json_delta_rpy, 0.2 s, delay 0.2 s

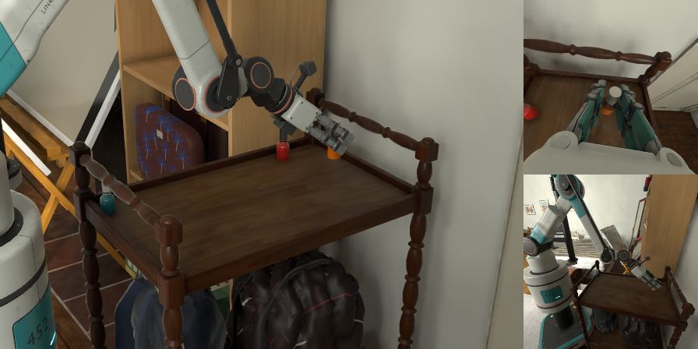R 537 569 811, 64 46 -62, 59 -81 0, 26. Camera 637 -890 1420, -15 89 -43, 98 18 1

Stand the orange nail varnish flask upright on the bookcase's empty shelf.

{"arm": {"position": {"x": -45.4, "y": 12.6, "z": 1.3}, "rotation": {"roll": -0.1, "pitch": -0.1, "yaw": 4.8}, "grip": 0.00}}
